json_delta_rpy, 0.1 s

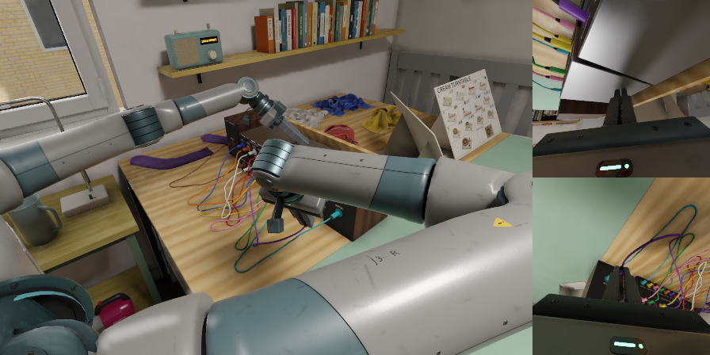R 575 -181 139, 51 4 -86, -8 100 0, 10. L 890 -10 176, 29 -67 -69, 92 39 1, 3. Base. Camera 98 -420 595, 69 50 -53, 56 -83 -7

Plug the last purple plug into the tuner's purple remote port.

{"right": {"position": {"x": 5.6, "y": 22.6, "z": 3.6}, "rotation": {"roll": -0.1, "pitch": -0.8, "yaw": -1.8}, "grip": 0.00}, "left": {"grip": 0.05}}
